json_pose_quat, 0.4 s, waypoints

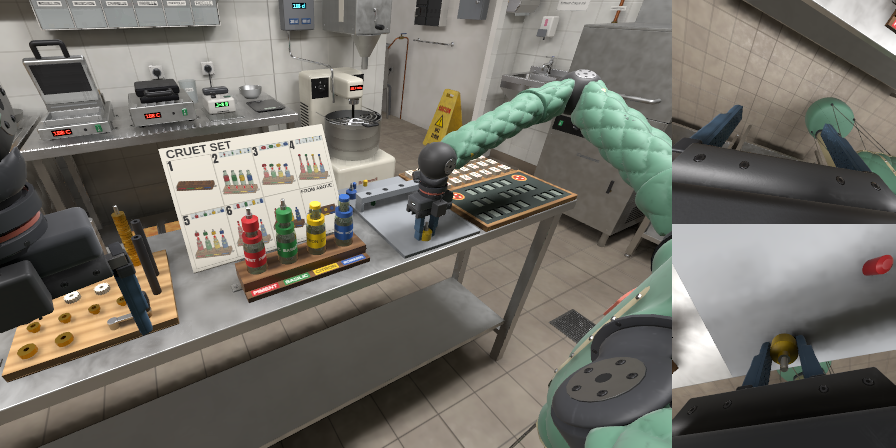R 578 -87 877, 0 0 -100, -21 -98 0, 34. L 440 647 1144, 0 0 -100, 0 -100 0, 110. Base. Camera 142 589 1402, 65 -54 -54, -64 -77 0
{"right": {"position": [0.578, -0.087, 0.877], "rotation": [0.001, 0.994, -0.108, 0.001], "gripper": 0.034}, "left": {"position": [0.440, 0.647, 1.144], "rotation": [0.001, 1.000, 0.000, -0.001], "gripper": 0.110}, "base": [0.000, 0.000, 0.000]}

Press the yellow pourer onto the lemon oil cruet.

{"right": {"position": [0.583, -0.075, 0.919], "rotation": [0.001, 0.994, -0.108, 0.005], "gripper": 0.024}, "left": {"rotation": [0.000, 1.000, 0.000, -0.001]}}
